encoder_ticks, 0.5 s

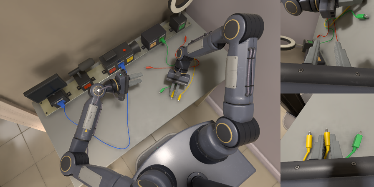R joints 19 49 -1 103 7 55 33, 358 -197 25, -38 53 -76, 81 58 0, 11. L joints 37 102 84 86 125 -55 -137, 496 -79 132, -12 -94 -32, -25 34 -91, 29. Torso joints 518. Base. Camera 155 119 954, 31 -17 -94, -57 -82 -4
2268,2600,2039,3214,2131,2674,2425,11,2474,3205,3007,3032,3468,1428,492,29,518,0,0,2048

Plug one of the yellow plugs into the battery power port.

2280,2510,2038,3225,2214,2694,2496,0,2474,3205,3007,3032,3468,1428,491,29,518,0,0,2048
